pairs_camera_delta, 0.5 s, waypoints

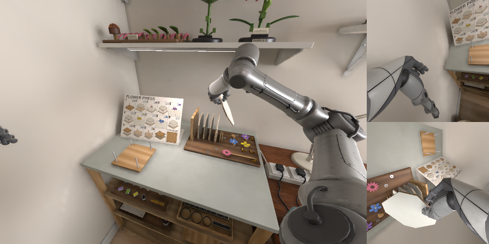R 184 -106 630, 40 25 88, -90 26 34, 1, tips 17 41 134, 26 58 135, 7 59 135, -11 47 60. L -514 84 356, 0 86 50, 45 45 -77, 104, tips 9 10 133, 25 -112 135, 6 -113 135, -11 -113 131. Base. Head -27 30. Camera 558, 0 -86 -51

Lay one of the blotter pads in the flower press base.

R: position x=-165 y=-29 z=-89 rotation rx=+1.7 ry=-1.3 rz=-32.9 grip=-1 thumb thumb_x=+2 thumb_y=+15 thumb_z=-6 index index_x=-2 index_y=-5 index_z=-2 middle middle_x=-1 middle_y=-6 middle_z=-2 ring ring_x=+0 ring_y=+0 ring_z=+0 | L: position x=-1 y=+0 z=+0 rotation rx=+0.0 ry=+0.0 rz=-0.1 | base forward=+0 left=+0 turn_left=+0.0
